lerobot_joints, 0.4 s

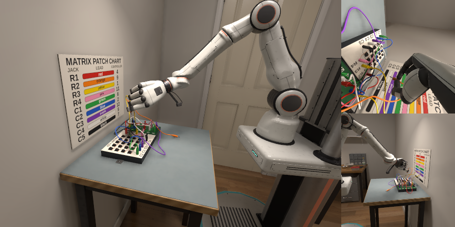R joints 14 23 115 -57 -52 -13, 756 -16 168, 86 -13 -49, 17 98 3, 0, tips 28 54 155, 26 78 157, 9 64 88, -14 61 80, -31 59 72. Torso joints 516. Base. Camera 557 677 413, 0 -94 -34, -100 -3 9
{"j1.pos": 14.1, "j2.pos": 23.0, "j3.pos": 115.4, "j4.pos": -56.6, "j5.pos": -52.4, "j6.pos": -13.3, "grip.pos": 0, "thumb_x.pos": 27.6, "thumb_y.pos": 54.0, "thumb_z.pos": 155.2, "index_x.pos": 26.1, "index_y.pos": 77.9, "index_z.pos": 156.7, "middle_x.pos": 9.4, "middle_y.pos": 64.0, "middle_z.pos": 88.5, "ring_x.pos": -14.1, "ring_y.pos": 61.0, "ring_z.pos": 79.5, "little_x.pos": -31.4, "little_y.pos": 59.2, "little_z.pos": 72.0, "t1.pos": 516.1, "forward.pos": 0.0, "left.pos": 0.0, "turn_left.pos": 0.0}

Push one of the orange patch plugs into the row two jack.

{"j1.pos": 14.4, "j2.pos": 26.5, "j3.pos": 115.2, "j4.pos": -53.9, "j5.pos": -54.2, "j6.pos": -16.8, "grip.pos": 0, "thumb_x.pos": 26.7, "thumb_y.pos": 69.0, "thumb_z.pos": 146.2, "index_x.pos": 28.2, "index_y.pos": 64.9, "index_z.pos": 149.7, "middle_x.pos": 9.4, "middle_y.pos": 65.0, "middle_z.pos": 86.5, "ring_x.pos": -15.1, "ring_y.pos": 62.0, "ring_z.pos": 76.5, "little_x.pos": -31.4, "little_y.pos": 60.2, "little_z.pos": 70.0, "t1.pos": 516.2, "forward.pos": 0.0, "left.pos": -0.2, "turn_left.pos": 0.0}
